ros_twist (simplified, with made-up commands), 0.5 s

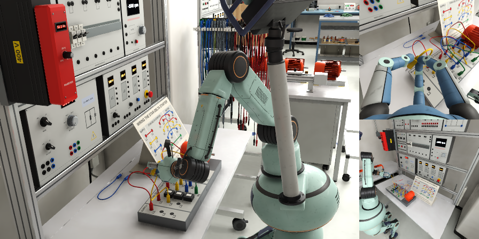R 356 267 238, 74 -55 -40, -67 -55 -50, 5, tips 0 -20 146, 5 1 147, -5 3 147. Base. Camera -141 1335 881, 33 -87 -36, -94 -34 -3

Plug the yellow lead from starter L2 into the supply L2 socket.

twist: {linear: {x: -0.073, y: -0.008, z: -0.134}, angular: {x: -1.05, y: 0.07, z: 0.88}}
gripper: {position: 0.010}
thumb: {thumb_x: 0.000, thumb_y: 0.000, thumb_z: 0.000}
index: {index_x: 0.000, index_y: 0.000, index_z: 0.000}
middle: {middle_x: 0.000, middle_y: 0.000, middle_z: 0.000}
cmd_vel: {linear: {x: 0.000, y: 0.000}, angular: {z: 0.000}}
